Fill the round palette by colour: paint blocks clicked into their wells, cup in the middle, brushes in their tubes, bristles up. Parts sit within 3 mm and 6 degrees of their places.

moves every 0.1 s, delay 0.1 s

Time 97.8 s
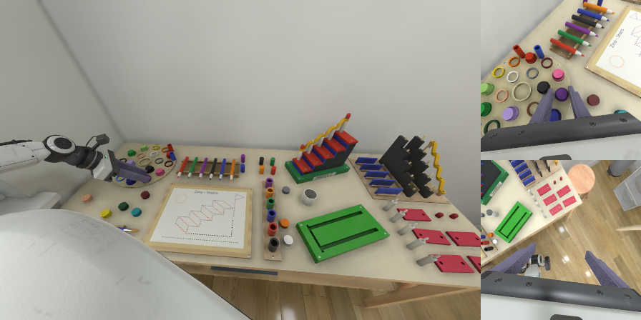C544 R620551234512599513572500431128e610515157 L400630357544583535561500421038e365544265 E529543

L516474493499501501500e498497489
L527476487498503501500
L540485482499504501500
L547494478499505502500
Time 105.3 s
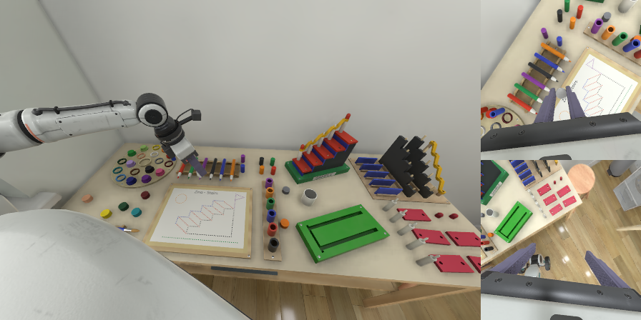C544 R620551234512599513572500431128e610515157 L459612349524596517561499421026e379544298 E529543

L456500532501490501500
L456500532500490500500
L455500532500490500500
L455500532501491501500
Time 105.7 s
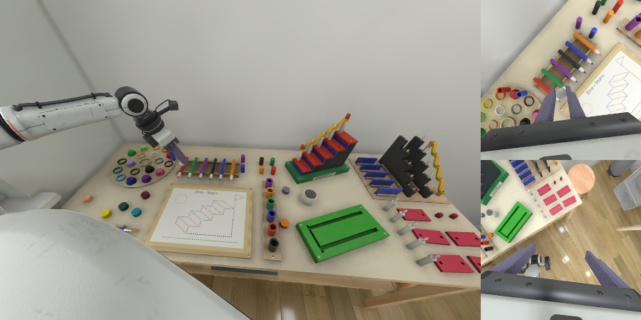C544 R620551234512599513572500431128e610515157 L439612363521596521572499431026e376543293 E529543

L456500532501491501500
L456500531500492501500
L455501531500492500500
L455501532501492500500
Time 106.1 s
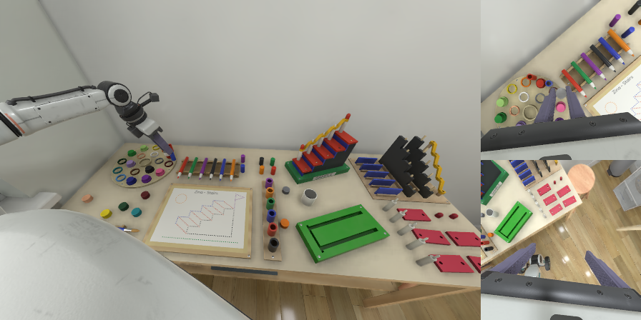C544 R620551234512598513572500431128e610515157 L419612377518596523581499441026e376543293 E529543

L456504532501493501500
Re500500500 L458511531501494501500e514502518
L465519526501494501500
L475524519501495501500
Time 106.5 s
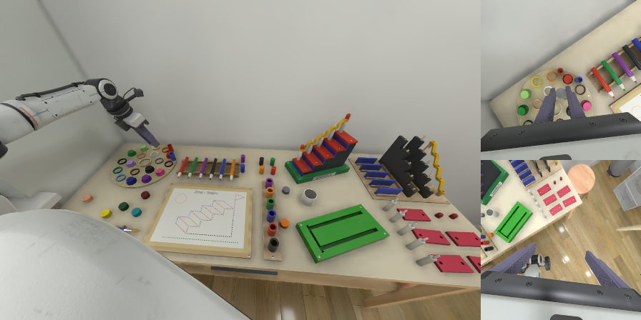C544 R620551234512598513572500431128e610515157 L400615391516596524586499450026e381545300 E529543

L486526509
L494518504501498501500
L499509501
L500503500
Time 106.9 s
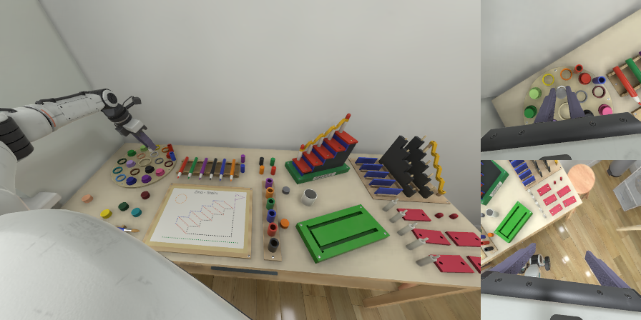C544 R620551234512599513572500431128e610515157 L392625396513596526589500454026e385547304 E529543

hold
hold
hold
hold
L501507500
